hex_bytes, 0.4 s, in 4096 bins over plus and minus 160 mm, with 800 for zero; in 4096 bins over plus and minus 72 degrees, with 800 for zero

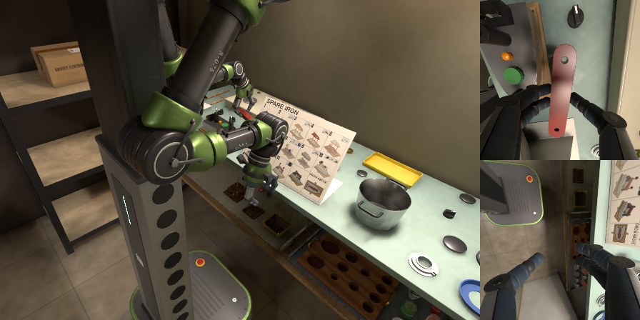R 97 611 668, 22 95 22, 67 -31 67, 49, tips 0 -34 146, 12 32 147, -12 32 147. L 45 656 1311, -1 100 0, 86 1 51, 24, tips 0 21 145, 12 -20 146, -12 -20 146. Base. Camera 775, 3 59 81, 100 -4 0

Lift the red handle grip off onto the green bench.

8008008008008008009B780080080080080080080080080078DA2CB207FA801899ED2800800800800800800800800800800800800
